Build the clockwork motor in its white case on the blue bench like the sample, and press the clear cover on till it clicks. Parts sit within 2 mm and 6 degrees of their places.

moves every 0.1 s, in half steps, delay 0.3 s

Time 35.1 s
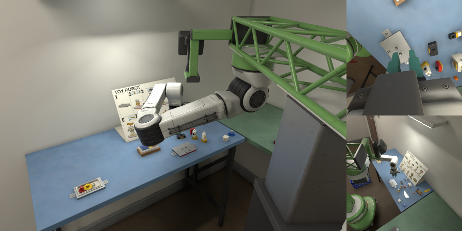C528 R510660503505600501476500597022e482606421

R603502575500508502500e517514636
R601502575500508502500e529510637
R602504573500506502500e538510633
R604506569502506502500e550510626
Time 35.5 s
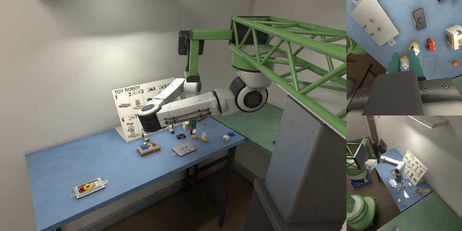C528 R532660518504600500481500598022e482609448

R610512558502506502500e558512616
R614520546500506502500e564514606
R615528528500506502500e569520592
R614534510e571526576
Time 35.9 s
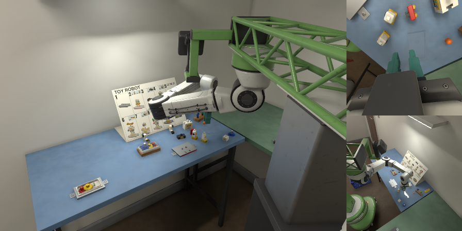C528 R554661533502600500486500599022e489611476

R602534493502504500500
R584532485502504500500
R559524484
R538516489500502500500
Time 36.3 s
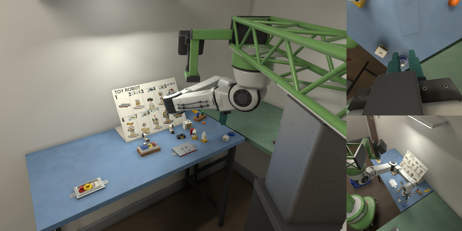C528 R578668538500600499489501599022e504615496

R518506493
R506502498
hold
hold
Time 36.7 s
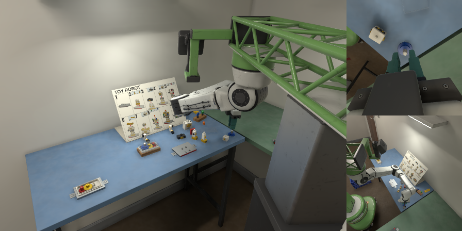C528 R589672535500600500491500600022e513620502

R500516502
R500534502e502510496
R500538502
R500530500
R500518500
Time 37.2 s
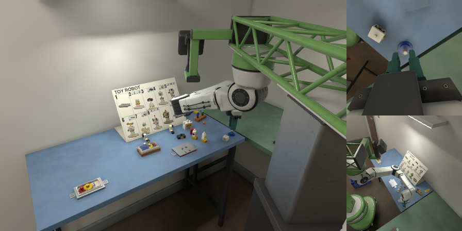C528 R589674535500600500491500600022e514621502

R500506500
hold
hold
hold
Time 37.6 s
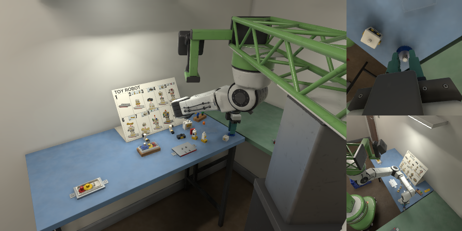C528 R590680535500600500491500600022e514623501

R500498500500500500478
hold
hold
hold
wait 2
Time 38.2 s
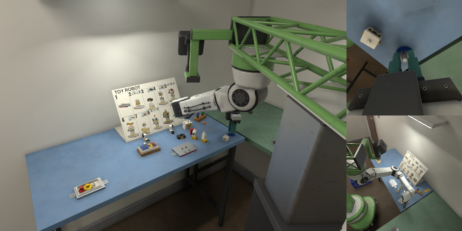C528 R590680535500600500491500600014e514623501

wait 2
R500482500
R498458498
R490430496e486466510
R480414493e478456509
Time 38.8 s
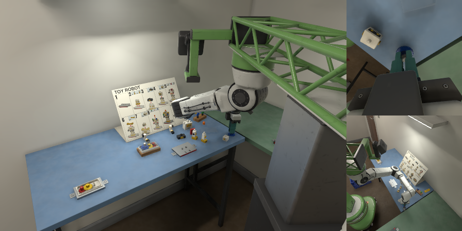C528 R589680535500600500491500600009e514623501

R463416485500498500500e466458493
R447430478e453466474
R423446469500498500500e438470448
R405460461500496500500e420450429
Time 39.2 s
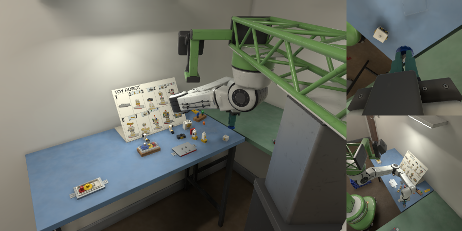C528 R586665534500600500491500600009e511617503

R392476454e417450409
R388488450498496500500e424468390
R388496448498494500500e434488374
R388500446498494502500e446490370
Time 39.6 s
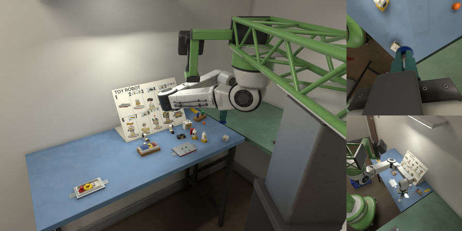C528 R569654527500600501489499599009e498609493

R390504444498492502500e455488363
R390506442500492500500e469486359
R392508440500492500500e479486357
R394510438500492500500e493488360
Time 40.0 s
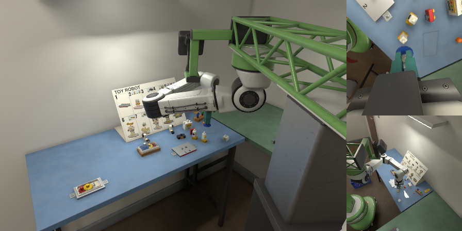C528 R546654516500600500485500599009e484605467

R394508438500490500500e505488366
R394510436500490500500e514484371
R396510433498490500500
R396510433498490502500
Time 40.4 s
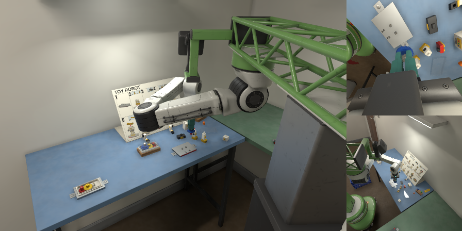C528 R523656504500600501479500598009e479602437

R396510435500490502500
R396510435500490500500
R396510433500490500500e532486427
R396510431500490502500e530490441
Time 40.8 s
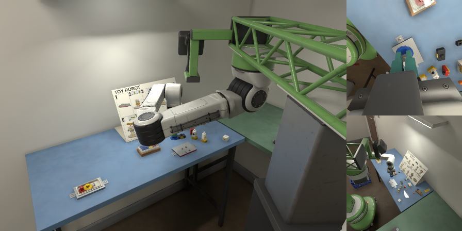C528 R501658490500600500472500596009e483599412

R398510431500490502500e530504449
R398512431500490500500
R400512431500492500500
R400514431500492502500
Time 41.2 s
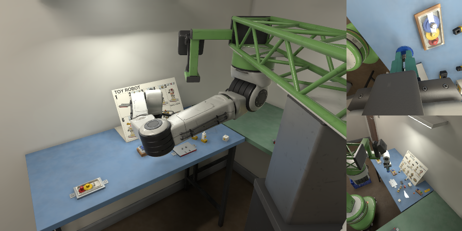C528 R479660476500600500465500594009e490597396

R400516429500490502500
R402518427500490500500e506498492
R402520427498492500500e500494498
R404520427498492502500e494496506
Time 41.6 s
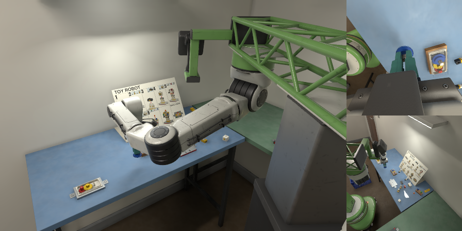C528 R458663461500600501459500591009e495599388

R403522425500490502500e492504512
R405520425500490502500e489504518
R416518433500492502500e483502525
R428516444500494502500
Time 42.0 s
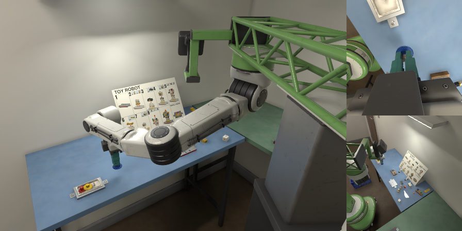C528 R437668446501600500453500588009e495599388

R447510460500496502500
R467506477498496500500
R486502492
hold
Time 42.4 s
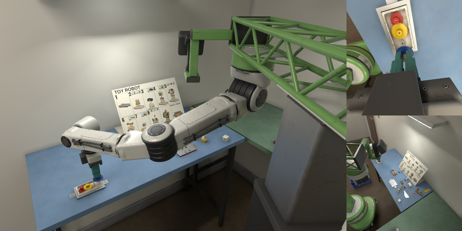C528 R420672432500600501448500586009e492599392

R500500500
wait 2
R502502502
R502504502500502500500
R502504502
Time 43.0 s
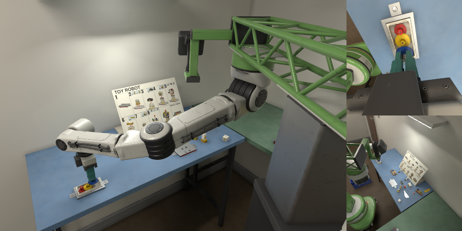C528 R417672430500600500447500585009e491600395

hold
hold
hold
R500502500
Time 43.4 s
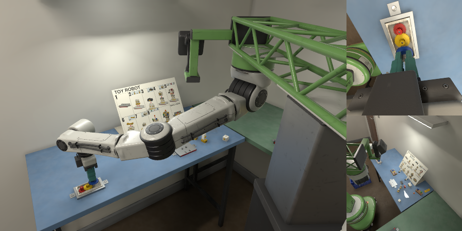C528 R417673430500600500448501585009e491600395

R500506500
R500510500
R500510500
R500510500
R500510500
R500508500
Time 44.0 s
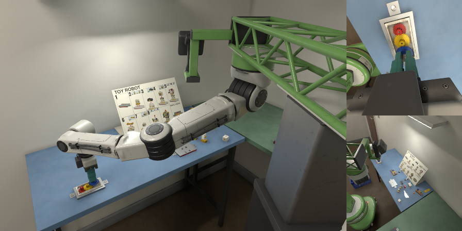C528 R417674430500600500448501585009e491601396

hold
hold
hold
R500498500500500500510
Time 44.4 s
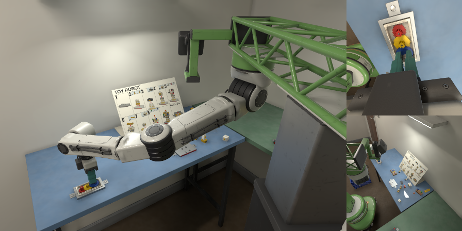C528 R417676430500600500448501585009e491602396

R500500500500500500508
hold
hold
hold
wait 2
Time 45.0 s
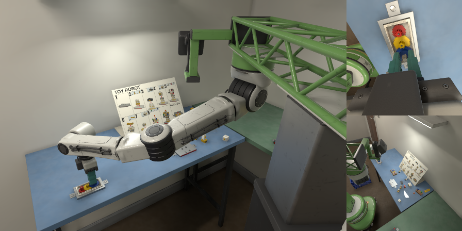C528 R417677430500600500448501585019e491602396

R500498500
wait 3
R500482500500500502540
R504464502502500502540
R515452516502502500540
R531454531500504498540e505474482
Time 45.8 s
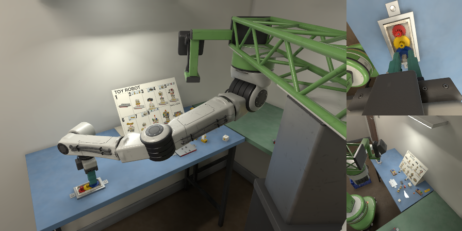C528 R417676430500600500448501585017e491602396

R554460556500506500537e505476480
R573468574500506500500
R583478585500508498500
R585484589500508498500
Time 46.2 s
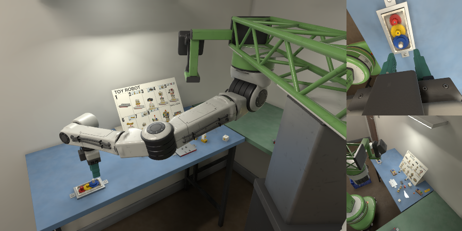C528 R422667435500600500450500586044e492598393

R587488589500508498500
R589490589500508498500e490498514
R589492589502510498500e487498520
R589492587502510500500
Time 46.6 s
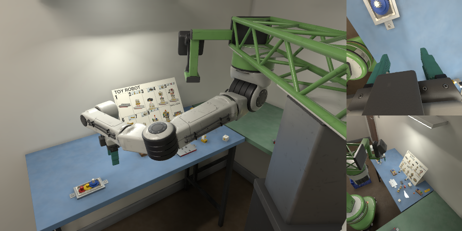C528 R439662453500600500454500589068e493597390

R589492585500508500500
R591490585500508498500
R591492583500510498500e476504549
R593492581500510500500e474502557
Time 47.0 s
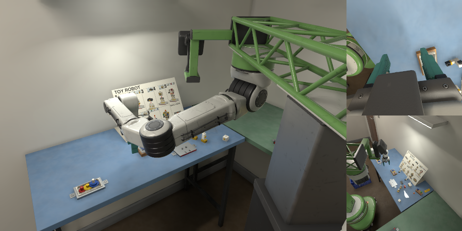C528 R457661471500600500460499592068e491597394

R593492581500508500500e474506565
R595492581500508500500e474508573
R595492579500510500500e475504581
R595494579500510500500
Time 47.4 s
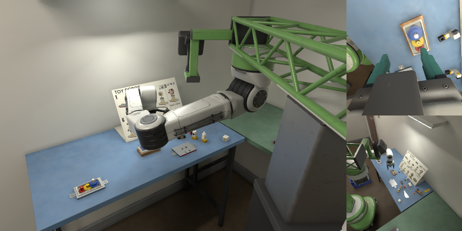C528 R477659488500600500467500594068e486598404

R593494579502508500500
R595494579502508498500
R597496579500510498500e494510612
R597498579500510500500e500504618
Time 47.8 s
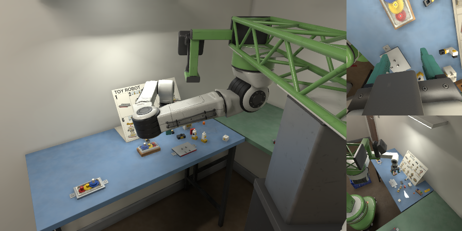C528 R497658505500600500473500596068e480599422

R597500577500508500500e508504620
R597502575502508500500e518508617
R598508573502508500500e528512617
R600516569500508500500e536516613
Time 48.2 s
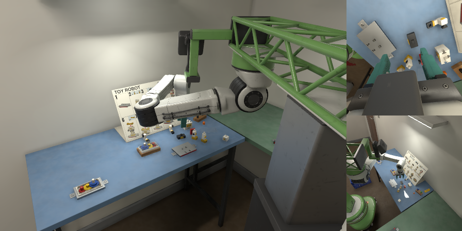C528 R517657522500600500479500598068e479601445

R600532561500508500500e544524605
R596546549502506500500e547530588
R585556529502506500500
R568560514
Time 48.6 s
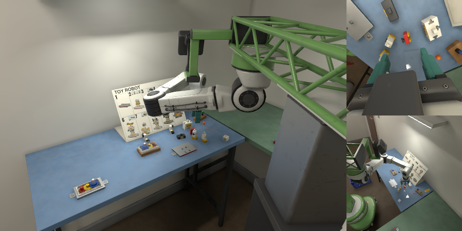C528 R538660536500600500485500599068e484604470

R546548502
R526532497500502500500
R512514498
R502504500
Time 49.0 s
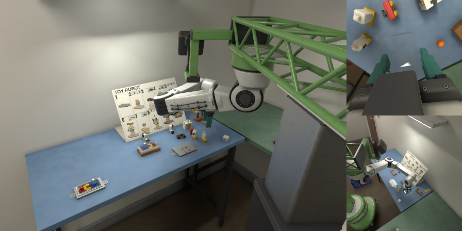C528 R554671542500600500488500599068e494611485

hold
hold
R500512500
R500524502
R500534502e504512496
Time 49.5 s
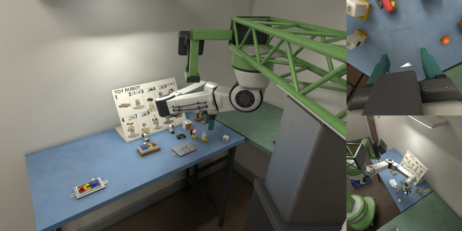C528 R557674542500600500489500599068e496614486

R500534500e504512496
R500528500e504510498
R500520500
R500510500
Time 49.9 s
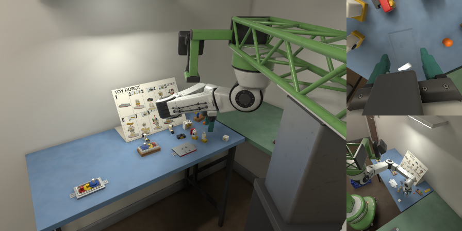C528 R557679542500600500489500599068e496616486

hold
hold
R500500500500500500460
R500500500500500500460
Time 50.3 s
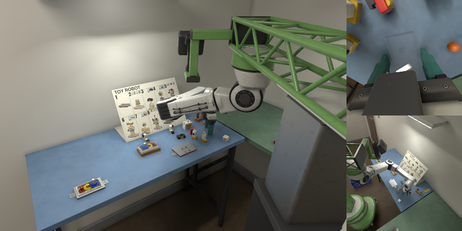C528 R557683542500600500489500599068e497617485

R500500500500500500460
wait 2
R500498500502500500460
R500498500502500500460
R500500500500500500490
R500500500498500500490
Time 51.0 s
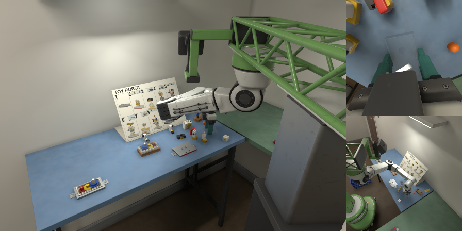C528 R557683542500600500489500599052e497617485

R500498500500500500490
R500498500
hold
hold
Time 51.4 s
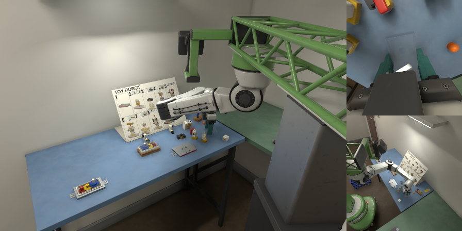C528 R556683542500600500489500599051e497618485

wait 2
R500480500
R498456498500502500500
R490428492500506500500e482462501
R480412487498514500500e474448495
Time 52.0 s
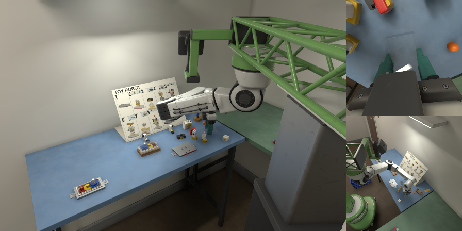C528 R556683542500600500489500599051e497618485

R465416477498522500500e465446479
R453432468500532500500e461452459
R428448452500544500500e452456428
R410458441498554500500e449456406
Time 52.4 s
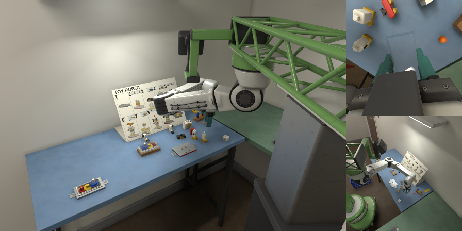C528 R553668540500600500496500600051e494611485

R400472431498560500500e452458388
R396484429498562500500
R394492428498558500500
R393496426498556500500
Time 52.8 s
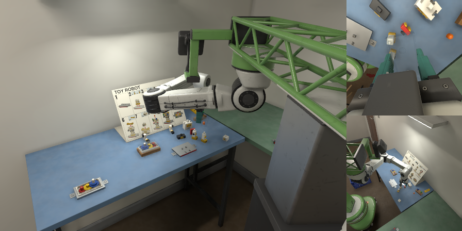C528 R538657530500600501529499596051e484601471

R395498425500554500500e492472374
R397502425500550500500e500470378
R397504423498548500500
R397504421498548500500
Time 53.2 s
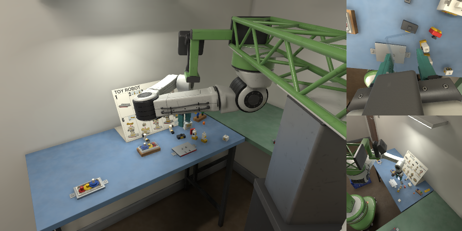C528 R515656515500600500566500575051e478595444

R397504421500548500500
R399506421500548500500
R399506421500548500500e525480423
R399506419500550502500
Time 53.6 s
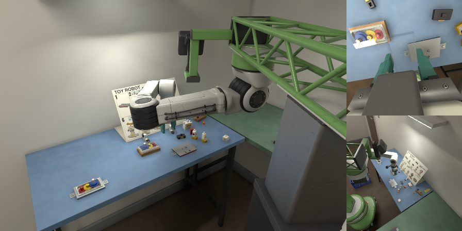C528 R493657498500600500587500549051e479590420

R399506417500552502500
R403508417500552500500
R403510417500552500500
R403512417500552502500e517496469
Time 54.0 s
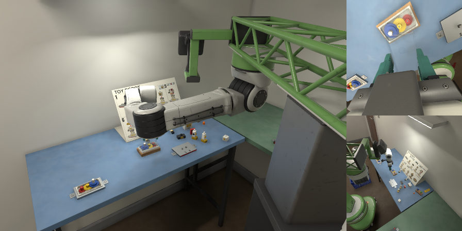C528 R472658482500600501599500515051e485587403

R405514415500554502500
R407514413500554500500
R407518413500552500500
R407522415500552502500
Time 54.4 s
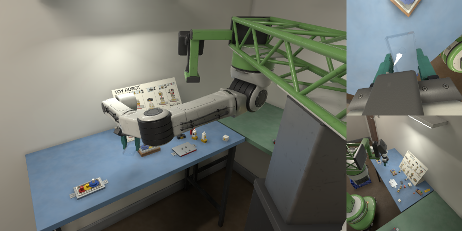C528 R452660464500600500598500478051e490587393

R409526413500552502500e498512506
R413528415500552502500
R421526423500548502500
R432524434500542502500
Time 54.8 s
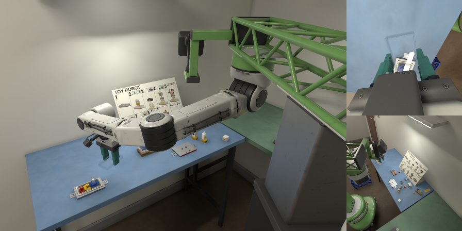C528 R432665446501600501583500444051e491589390

R450516454498532502500
R469512473498520502500
R486504490500510502500
R496500498500504500500
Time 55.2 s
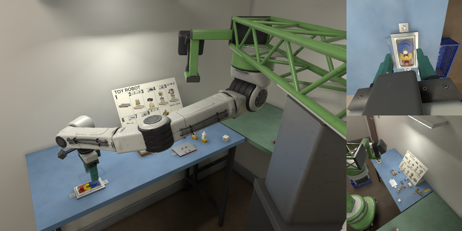C528 R416670430500600501561500421051e490593395

hold
hold
hold
hold
